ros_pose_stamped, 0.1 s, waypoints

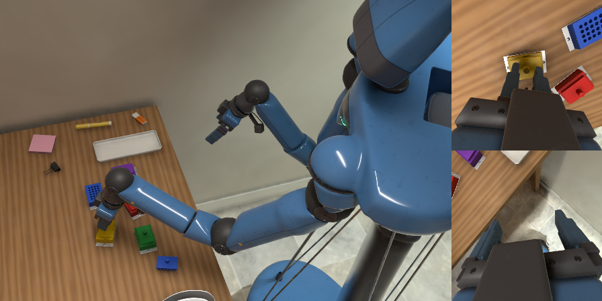R 469 -189 168, 50 0 -87, 0 -100 0, 94. L 670 199 66, 26 0 -96, -1 -100 -1, 26. Camera 119 1047 1497, 16 -65 -74, -94 -32 7
right_pose: {position: {x: 0.4688, y: -0.1893, z: 0.1684}, orientation: {x: -0.966, y: 0.000, z: -0.258, w: 0.002}}
right_gripper: {position: 0.0940}
left_pose: {position: {x: 0.6699, y: 0.1990, z: 0.0655}, orientation: {x: -0.991, y: 0.005, z: -0.134, w: 0.002}}
left_gripper: {position: 0.0264}

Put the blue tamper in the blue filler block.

right_pose: {position: {x: 0.4684, y: -0.1893, z: 0.1691}, orientation: {x: -0.967, y: -0.002, z: -0.254, w: 0.003}}
left_pose: {position: {x: 0.6479, y: 0.2020, z: 0.0761}, orientation: {x: -0.989, y: -0.051, z: -0.139, w: 0.011}}
